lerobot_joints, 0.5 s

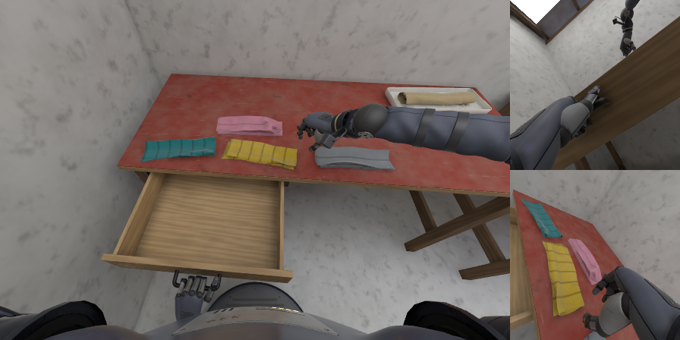R joints 90 54 -108 107 56 -30 39, 574 -162 921, 14 10 -98, 81 56 17, 22, tips 15 21 124, 15 72 125, 7 44 74, -10 40 66, -22 40 59. L joints -32 26 -48 79 -134 -75 147, 227 156 679, 87 -9 -49, -48 3 -87, 0, tips 64 -97 78, 23 -52 64, 5 -49 63, -12 -49 63, -29 -49 76. Torso joints 694. Base. Head 0 54. Camera 125 -1 1396, 58 0 -81, 0 -100 0
{"right_j1.pos": 90.1, "right_j2.pos": 53.7, "right_j3.pos": -108.2, "right_j4.pos": 107.2, "right_j5.pos": 55.9, "right_j6.pos": -30.5, "right_j7.pos": 38.8, "right_grip.pos": 22, "right_thumb_x.pos": 14.6, "right_thumb_y.pos": 21.3, "right_thumb_z.pos": 124.2, "right_index_x.pos": 15.3, "right_index_y.pos": 72.2, "right_index_z.pos": 125.3, "right_middle_x.pos": 6.5, "right_middle_y.pos": 43.5, "right_middle_z.pos": 73.9, "right_ring_x.pos": -9.8, "right_ring_y.pos": 40.4, "right_ring_z.pos": 66.3, "right_little_x.pos": -21.7, "right_little_y.pos": 39.6, "right_little_z.pos": 58.9, "left_j1.pos": -31.5, "left_j2.pos": 26.4, "left_j3.pos": -47.8, "left_j4.pos": 79.4, "left_j5.pos": -133.6, "left_j6.pos": -75.5, "left_j7.pos": 147.1, "left_grip.pos": 0, "left_thumb_x.pos": 63.5, "left_thumb_y.pos": -97.3, "left_thumb_z.pos": 78.0, "left_index_x.pos": 23.1, "left_index_y.pos": -51.6, "left_index_z.pos": 64.4, "left_middle_x.pos": 4.9, "left_middle_y.pos": -49.2, "left_middle_z.pos": 62.7, "left_ring_x.pos": -12.2, "left_ring_y.pos": -49.3, "left_ring_z.pos": 62.8, "left_little_x.pos": -29.0, "left_little_y.pos": -48.8, "left_little_z.pos": 75.9, "t1.pos": 694.0, "forward.pos": 0.0, "left.pos": 0.0, "turn_left.pos": 0.0, "pan.pos": 0.0, "tilt.pos": 54.3}

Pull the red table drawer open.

{"right_j1.pos": 90.2, "right_j2.pos": 53.9, "right_j3.pos": -108.1, "right_j4.pos": 107.6, "right_j5.pos": 55.7, "right_j6.pos": -30.8, "right_j7.pos": 39.1, "right_grip.pos": 22, "right_thumb_x.pos": 14.8, "right_thumb_y.pos": 21.0, "right_thumb_z.pos": 124.2, "right_index_x.pos": 15.3, "right_index_y.pos": 72.2, "right_index_z.pos": 125.3, "right_middle_x.pos": 6.5, "right_middle_y.pos": 43.7, "right_middle_z.pos": 73.1, "right_ring_x.pos": -9.9, "right_ring_y.pos": 40.3, "right_ring_z.pos": 65.5, "right_little_x.pos": -21.3, "right_little_y.pos": 39.7, "right_little_z.pos": 58.6, "left_j1.pos": -33.3, "left_j2.pos": 25.3, "left_j3.pos": -47.4, "left_j4.pos": 76.9, "left_j5.pos": -135.7, "left_j6.pos": -78.9, "left_j7.pos": 148.3, "left_grip.pos": 0, "left_thumb_x.pos": 64.1, "left_thumb_y.pos": -96.0, "left_thumb_z.pos": 79.5, "left_index_x.pos": 23.3, "left_index_y.pos": -51.8, "left_index_z.pos": 61.9, "left_middle_x.pos": 4.9, "left_middle_y.pos": -50.3, "left_middle_z.pos": 60.1, "left_ring_x.pos": -12.3, "left_ring_y.pos": -49.9, "left_ring_z.pos": 61.6, "left_little_x.pos": -29.1, "left_little_y.pos": -48.2, "left_little_z.pos": 75.3, "t1.pos": 693.4, "forward.pos": 0.0, "left.pos": 0.0, "turn_left.pos": 0.0, "pan.pos": -0.1, "tilt.pos": 54.3}
